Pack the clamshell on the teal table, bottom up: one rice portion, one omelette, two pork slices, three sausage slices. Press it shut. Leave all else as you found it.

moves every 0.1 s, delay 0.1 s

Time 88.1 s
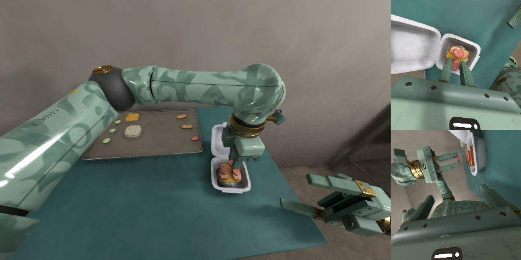C541 R556573282404500527500600501110e629567199 L528578305500600500508500400020e457528318 E517541

L500493506498482498500
L500493507498482498500
L500493508499481498500
L501494509499481498500
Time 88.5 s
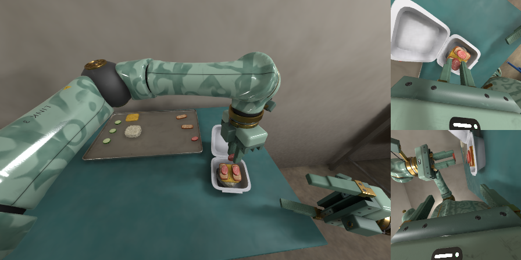C541 R556574282404500527500600501110e629567198 L528575308503600497534496406020e455526317 E517541

L501494509498481498500
L500494509498482498500
L500493509498482498500
L500493509498482498500
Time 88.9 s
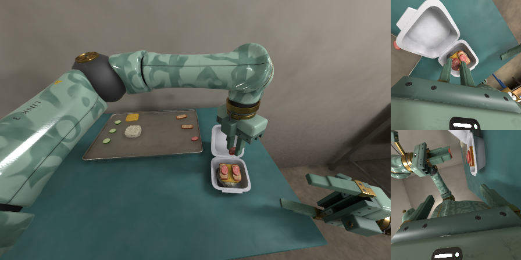C541 R556574282404500527500600501110e629567198 L529572312507600496558493419020e452523317 E517541

L501494508498481498500
L501494509498481499500
R497500500500499500500 L500493509499482498500
R486504501500494500500 L500493509499482498500
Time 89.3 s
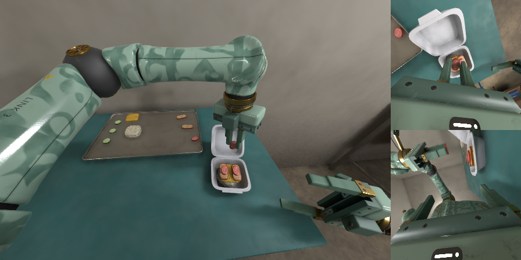C541 R556574282404500527500600501110e629567198 L529570316511599495578489438020e451520317 E517541

R473508502500490500500 L500494509498481498500
R465509504500488500500 L501494510498481498500
R461508504500488500500 L501494509498482498500
R460506505 L500494508498482498500
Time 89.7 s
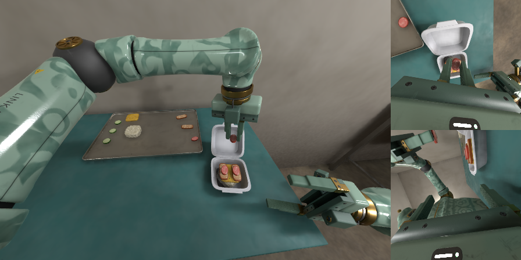C541 R546576283401500515500600500110e626575207 L530567320514599497591485462020e449517316 E517541

R460503506500498500500 L500493509499482498500
R464501505 L500494507499484498500
R469501506 L500495506499488499500
R478501509 L500497503499493500500
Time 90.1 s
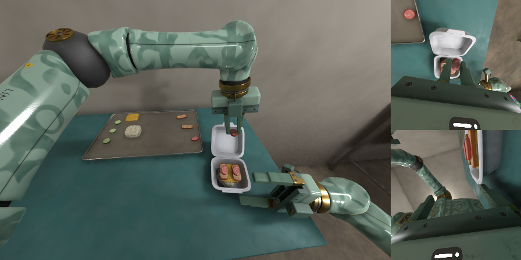C541 R529578286400499508499600500110e620583219 L530565323518598498598482487020e448514315 E517541

R486499510
R494499506
hold
hold
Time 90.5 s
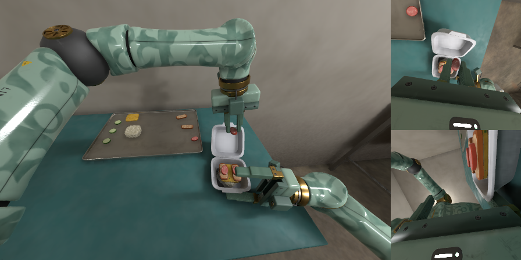C541 R523579289400499509500600500110e617586224 L530564324518598498598482493020e448513315 E517541

R500500490 L499503495500494501500
R499499480 L498507489499488502500
R499499475 L498509485499484503500
R499499475 L498509484499483504500
